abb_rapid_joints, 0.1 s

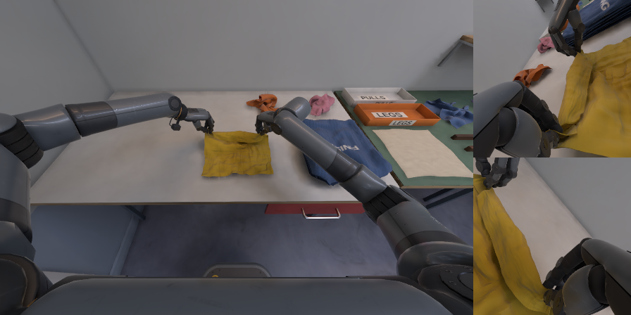R joints 37 39 -37 97 42 -60 16, 659 -112 862, 8 5 -100, 86 51 9, 0, tips 17 46 120, 24 58 125, 6 58 124, -13 52 121. L joints 73 61 -82 89 115 -30 -32, 661 131 870, 9 -16 -98, -52 83 -18, 0, tips 16 -49 120, 24 -56 124, 6 -58 125, -13 -51 121. Torso joints 610. Base. Head 0 52. Camera 125 0 1358, 62 0 -78, 0 -100 0
T_ROB_R: MoveAbsJ [36.8,38.5,-37.4,97.1,42.3,-60.2,16.4], vmax, fine, tool0;
T_ROB_R: g_MoveTo 0.0;
T_ROB_R: Set_thumb [17.1,46.4,120.4];
T_ROB_R: Set_index [24.5,58.1,124.8];
T_ROB_R: Set_middle [5.6,57.7,123.9];
T_ROB_R: Set_ring [-13.0,52.1,121.0];
T_ROB_L: MoveAbsJ [72.9,61.4,-82.0,89.1,114.9,-30.1,-31.8], vmax, fine, tool0;
T_ROB_L: g_MoveTo 0.0;
T_ROB_L: Set_thumb [16.3,-48.6,119.6];
T_ROB_L: Set_index [24.3,-56.1,124.2];
T_ROB_L: Set_middle [5.6,-58.0,125.0];
T_ROB_L: Set_ring [-12.9,-50.6,121.2];
Set_torso [610.0];
Set_base [0.0,0.0,0.0];
Set_head [0.1,51.6];

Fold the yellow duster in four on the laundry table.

T_ROB_R: MoveAbsJ [34.9,39.8,-36.4,101.7,39.9,-62.6,20.4], vmax, fine, tool0;
T_ROB_R: Set_thumb [22.2,73.3,104.5];
T_ROB_R: Set_index [22.5,35.8,114.5];
T_ROB_R: Set_middle [5.6,46.8,118.9];
T_ROB_R: Set_ring [-13.2,52.5,121.0];
T_ROB_L: MoveAbsJ [75.1,64.8,-83.9,93.8,116.1,-29.8,-31.4], vmax, fine, tool0;
T_ROB_L: Set_thumb [21.3,-72.5,105.5];
T_ROB_L: Set_index [22.4,-35.5,114.2];
T_ROB_L: Set_middle [5.6,-46.1,119.0];
T_ROB_L: Set_ring [-13.0,-50.5,121.2];
Set_head [0.3,51.6];
